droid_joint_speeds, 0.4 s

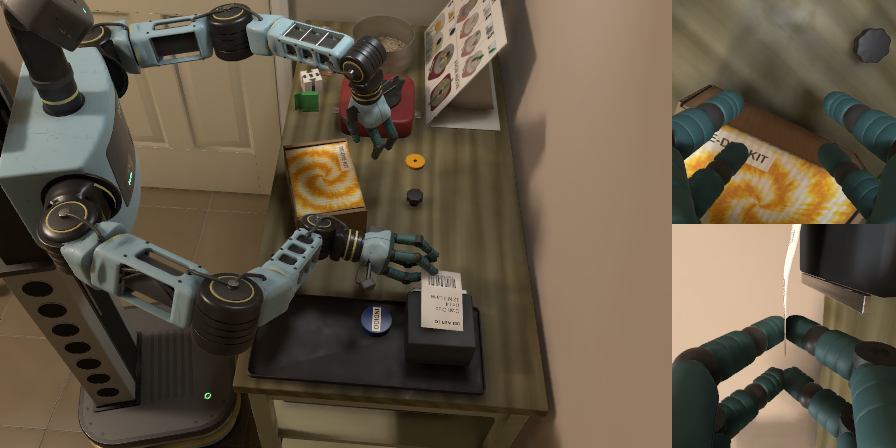R joints 91 43 -118 103 -1 -76 -65, 654 -256 108, 93 -32 -18, -17 6 -98, 0, tips 18 -5 131, 19 7 131, -19 5 130, -19 -6 130. L joints 95 5 -82 51 -100 96 -18, 607 47 147, 14 6 -99, 45 -89 1, 45, tips 18 30 131, 19 -31 132, -19 -31 132, -19 30 131. Torso joints 646. Base. Camera 361 -872 1040, 11 62 -78, 98 -18 0

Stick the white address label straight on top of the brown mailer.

[0.21, 0.35, -0.03, 0.47, -0.15, 0.38, -0.08, 1.00, 0.000, 0.013, -0.011, 0.000, -0.019, -0.021, 0.000, -0.020, -0.022, 0.000, 0.020, -0.019, -0.01, 0.02, 0.00, 0.05, 0.00, 0.00, 0.03, 0.84, 0.000, -0.010, -0.003, 0.000, 0.015, -0.003, 0.000, 0.015, -0.003, 0.000, -0.013, -0.003, 0.005, 0.000, 0.000, 0.000]
